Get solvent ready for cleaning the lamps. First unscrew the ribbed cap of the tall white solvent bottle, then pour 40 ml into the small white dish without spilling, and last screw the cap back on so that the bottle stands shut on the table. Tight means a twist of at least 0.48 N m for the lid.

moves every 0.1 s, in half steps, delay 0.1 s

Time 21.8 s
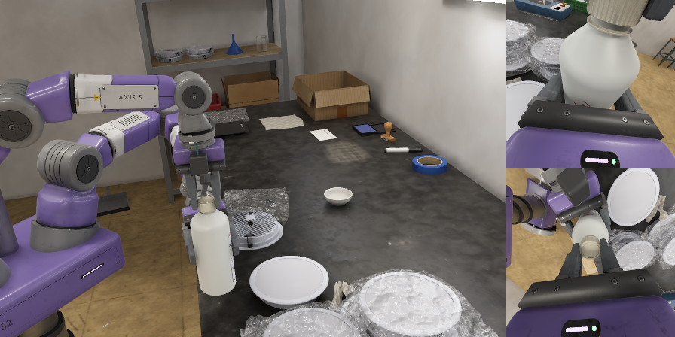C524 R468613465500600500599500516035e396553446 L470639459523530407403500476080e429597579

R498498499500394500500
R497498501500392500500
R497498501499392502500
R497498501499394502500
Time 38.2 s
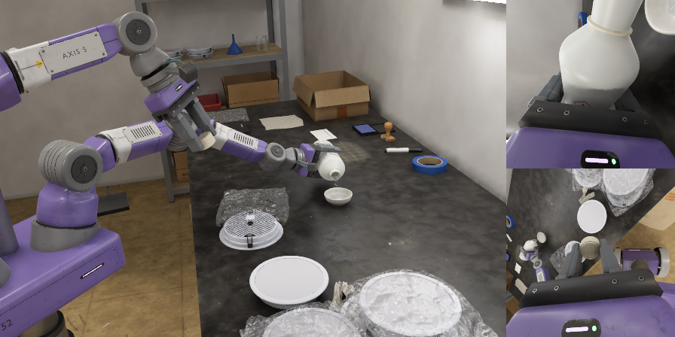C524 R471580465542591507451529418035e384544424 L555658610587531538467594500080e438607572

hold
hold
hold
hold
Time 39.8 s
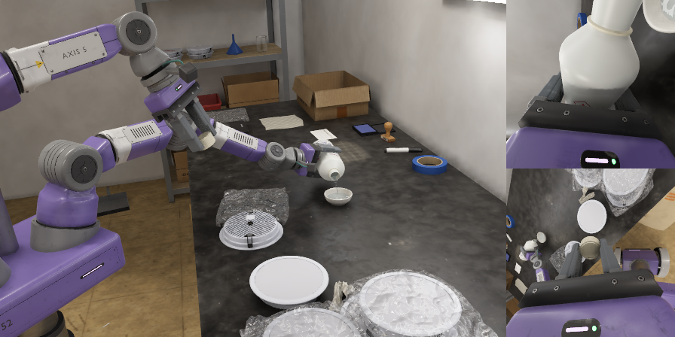C524 R471579465542591507451529418035e384544424 L555658610587531538466594502080e438606572

hold
hold
hold
hold
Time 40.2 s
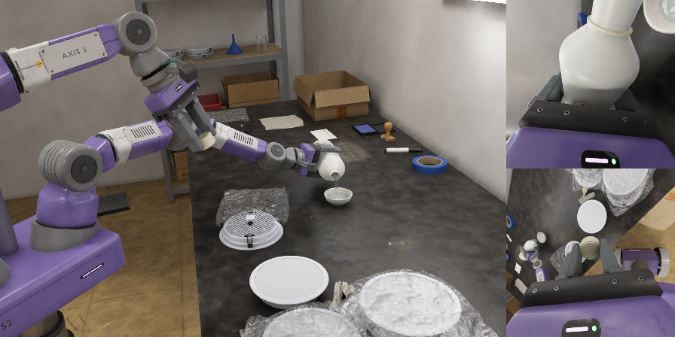C524 R471579465542591507451529418035e384544424 L555658610587531538466594502080e439606572

hold
hold
hold
hold
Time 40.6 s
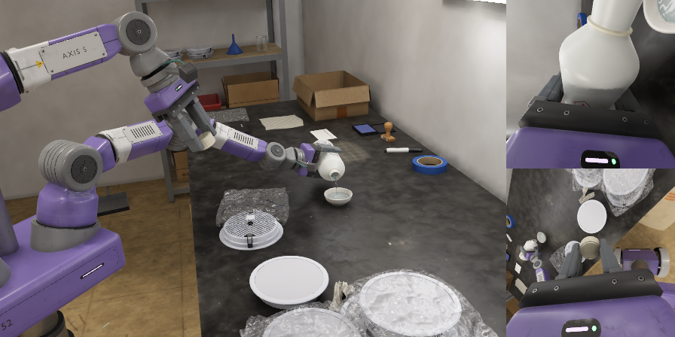C524 R471579465542591507451529418035e384544424 L555658610587531538466594502080e439606572

hold
hold
hold
hold
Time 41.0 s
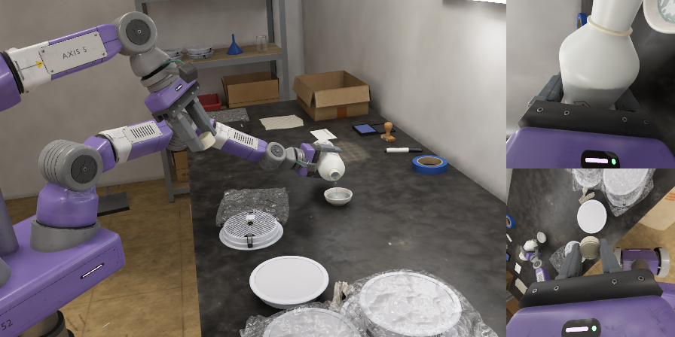C524 R471579465542591507451529418035e384544424 L555658610587531538466594502080e439606572

hold
hold
hold
hold
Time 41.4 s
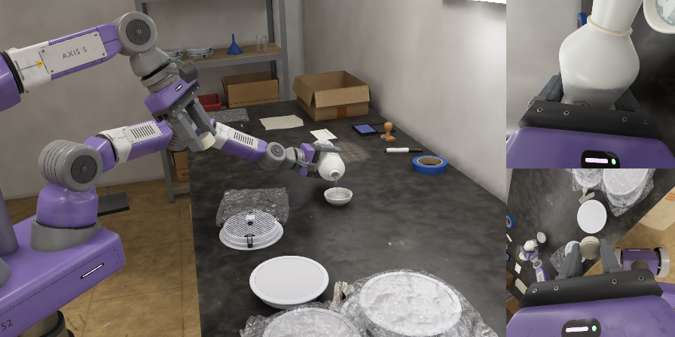C524 R471579465542591507451529418035e384544424 L555658610587531538466594502080e439606572

hold
hold
hold
hold
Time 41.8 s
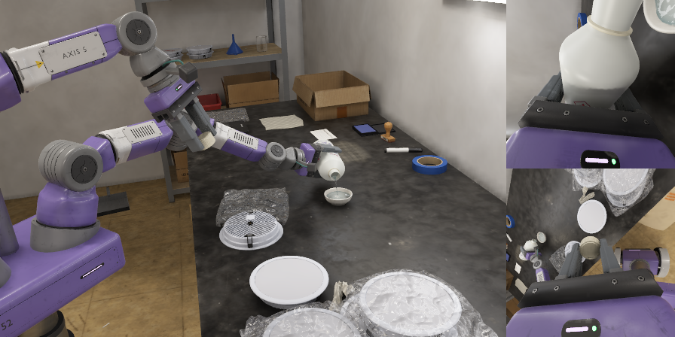C524 R471579465542591507451529418035e384544424 L555658610587531538466594502080e439606572

hold
hold
hold
L497500501495498497500
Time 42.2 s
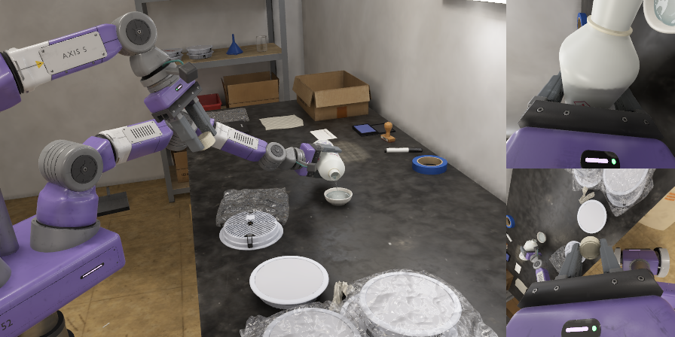C524 R471579465542591507451529418035e384544424 L555658610587531538466594502080e439606572

L494502501489494495500
L493506503484494492500
L493506503481494492500
L493504503484494494500
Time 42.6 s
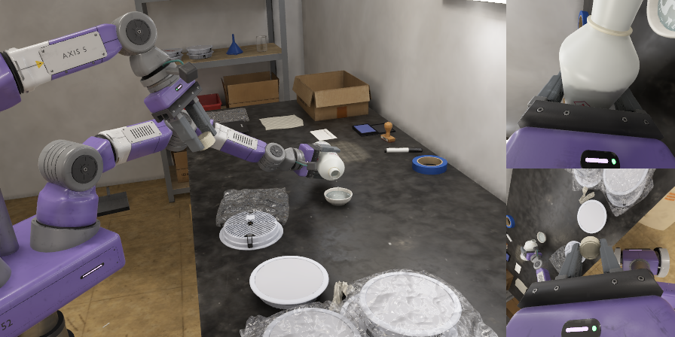C524 R471579465542591507451529418035e384544424 L554659610587531538469595494080e437607573

L496498499489496495500
hold
hold
hold
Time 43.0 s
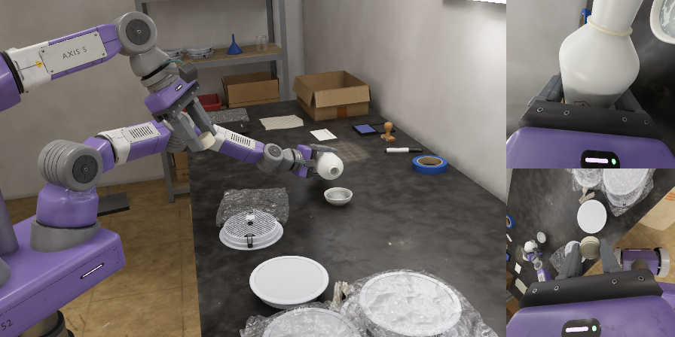C524 R471579465542591507451529418035e384544424 L553659610587531538473595484080e436608574

hold
hold
hold
hold
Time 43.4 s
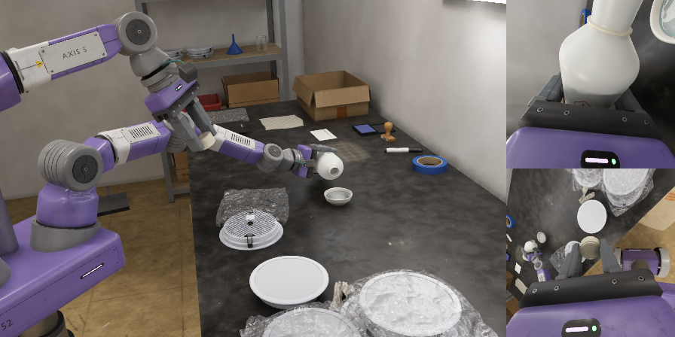C524 R471579465542591507451529418035e384544424 L553659610587531538473595484080e436608574

hold
hold
hold
hold
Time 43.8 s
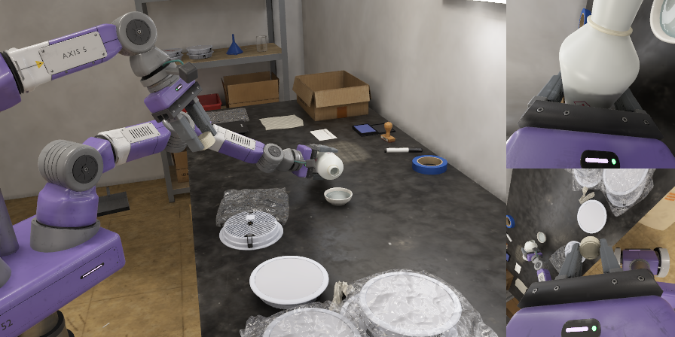C524 R471579465542591507451529418035e384544424 L553659610587531538473595484080e436608574

hold
hold
hold
hold
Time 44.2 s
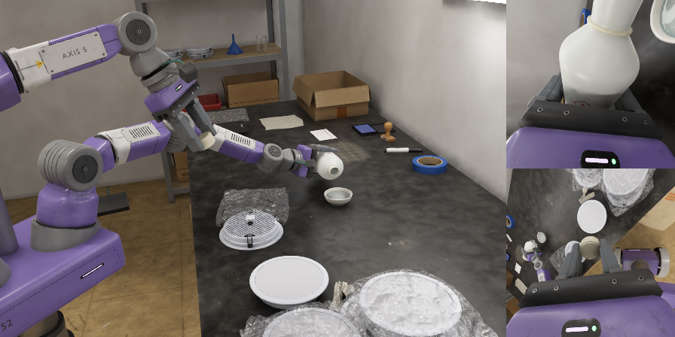C524 R471579465542591507451529418035e384544424 L553659610587531538473595484080e436608574

R498506499499500504500 L497498501497498498500
R497514501499500509500 L497498501491496496500
R497526501497500515500 L496494499484494492500
R493536500495500521500 L491488499476492489500
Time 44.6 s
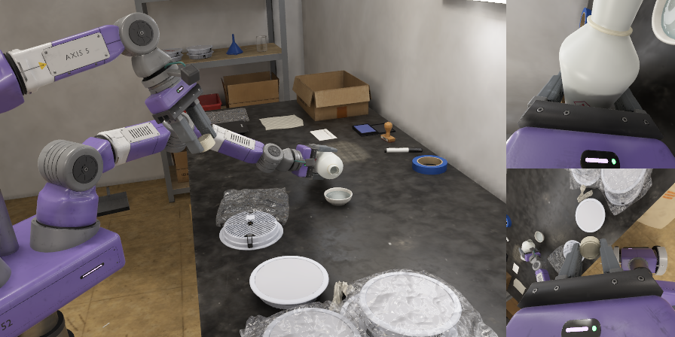C524 R471581465539592507450527418035e385544425 L553659610587531539475595480080e436608574

R491548499494500530500 L489476498470490487500
R491554499494500534500 L492464497468488486500
R491556499494500534500 L494458494468490486500
R490550500494500530500 L492458490468490486500
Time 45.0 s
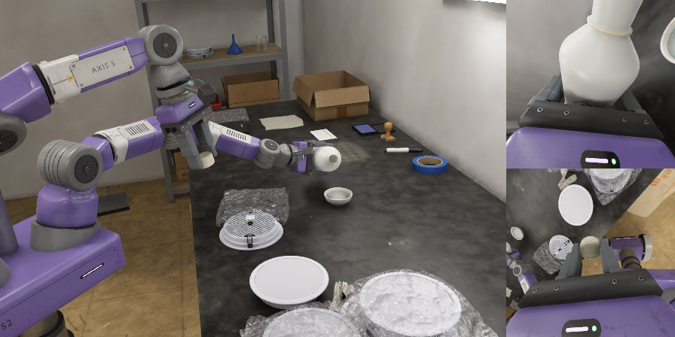C524 R470591465519598503446513417035e393551431 L551654610587531539486590459080e432606577

R492534502497500522500 L487456477468492486500e476468515
R496520499497500515500 L482458459468498486500e470468519
R497510498 L471464432472508488500
L459472410475518490500
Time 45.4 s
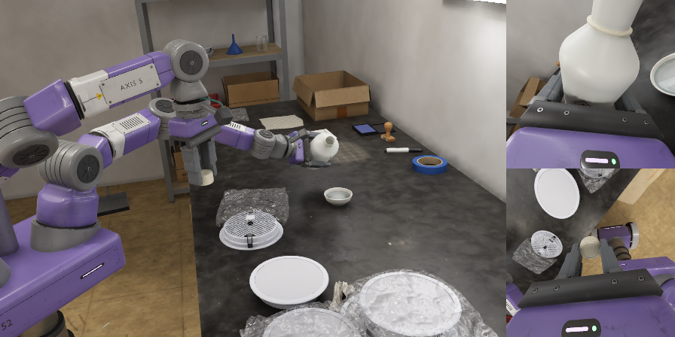C524 R468599465501600500445500417035e400559438 L548645605588531535497578437080e427599581

L455478399480526494500
L451486397482530495500
L451492394482530498500
L450494396482530498500
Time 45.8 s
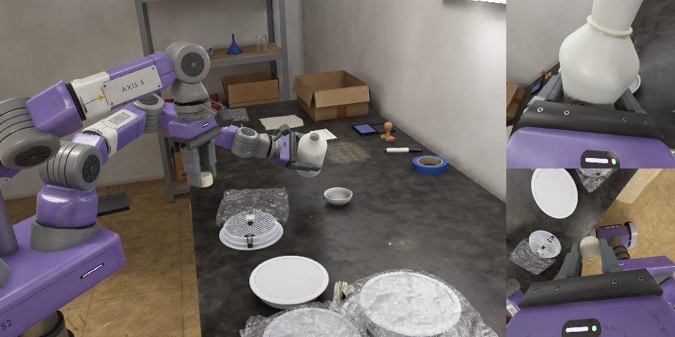C524 R468599465500600499445500417035e400560438 L539640584594531514490566425080e414597587

L448496395483530500500
L448496395483530500500
L448496395483530500500
L448498395483530503500
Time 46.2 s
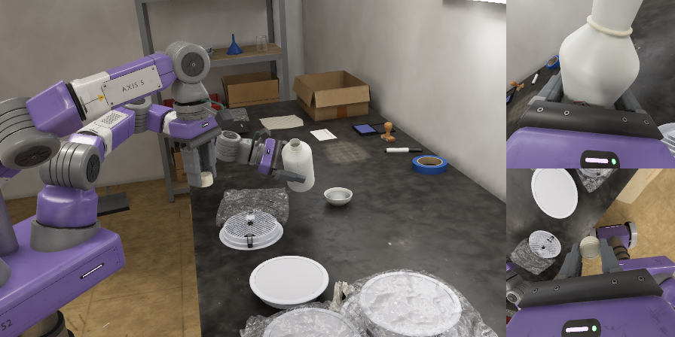C524 R468599465500600500445500417035e400559438 L527639561594531489473555421080e404598590

L448498395484530506500
L445498395484530506500
L445498395484530506500
L446498398483530508500
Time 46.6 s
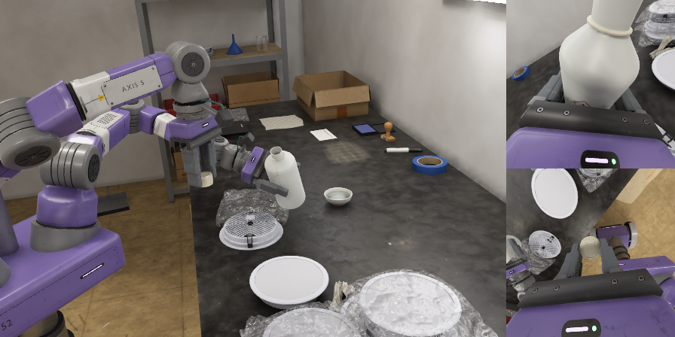C524 R468599465500600500445500417035e400559438 L515639538588532465454543423080e399598591

L444500397484530509500
L444500397486530510500
L444500397486530510500
L443500399487528513500
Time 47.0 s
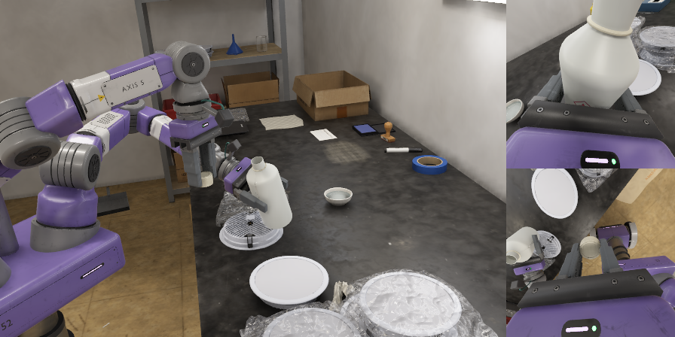C524 R468599465500600500445500417035e400559438 L503638515576531443435530431080e400597591

L443500399488528514500
L442502400488528514500
L442502400488528514500
L444502404490528515500
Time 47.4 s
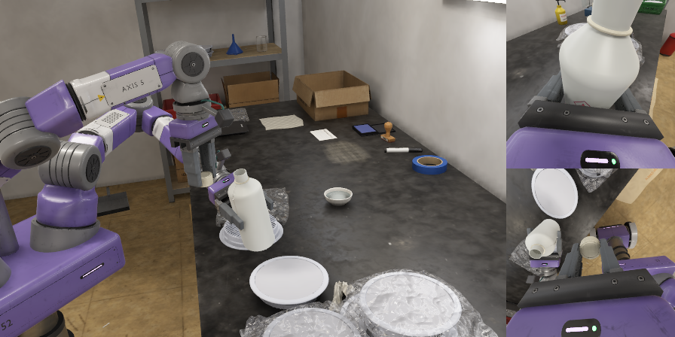C524 R468599465500600500445500417035e400559438 L490639493558532425419517444080e408596589

L453502423492522516500
L464502442493516514500
L463500444496518507500
L462500438499522502500
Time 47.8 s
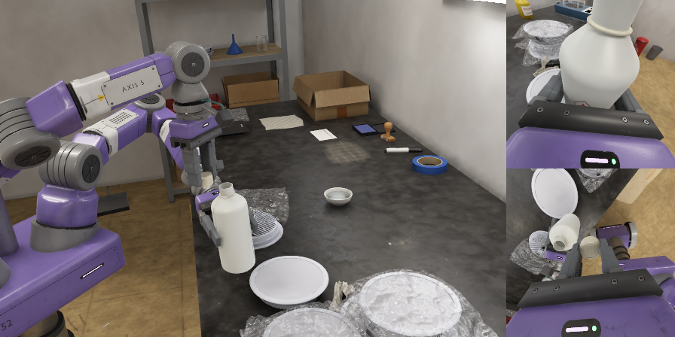C524 R468599465500600500445500417035e400559438 L480639475541531414409503458080e417596585

R500500500 L463500437499522502500
L466500443499518504500
L474500460499512504500
L484498477499508502500
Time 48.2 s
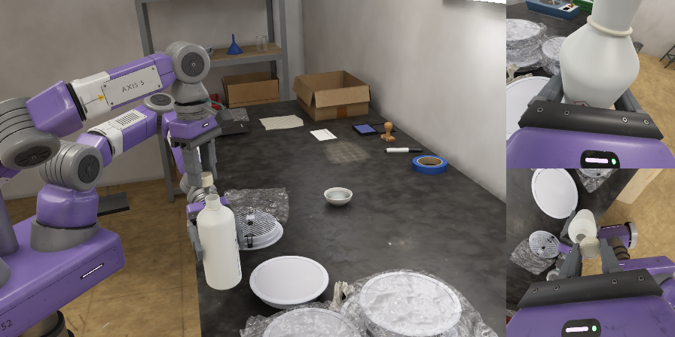C524 R468599465500600500445500417035e400559438 L472640462526531409404501473080e427596580

L492498490
hold
L500500500
hold
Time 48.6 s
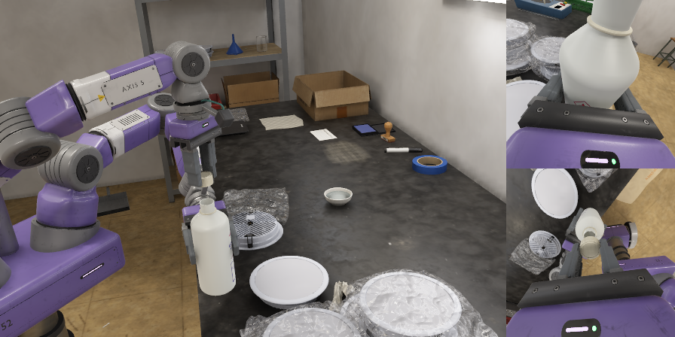C524 R468599465500600500445500417035e400559438 L470640459523531408403500476080e430596579

hold
R499508502
R499516502
R499528502
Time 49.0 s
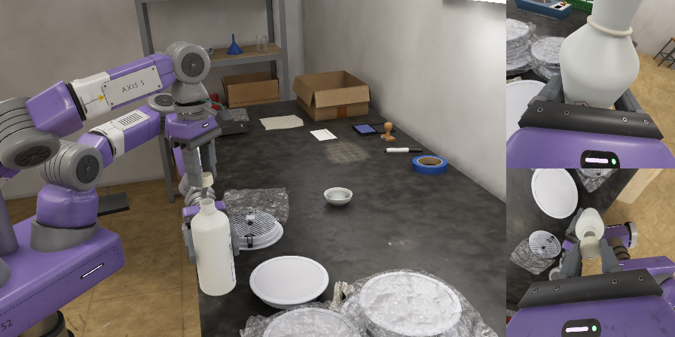C524 R468600465500600499445500417035e400559438 L470640459523531408403500476080e430596579

R499536502
R499534502
R500528500
R500522500
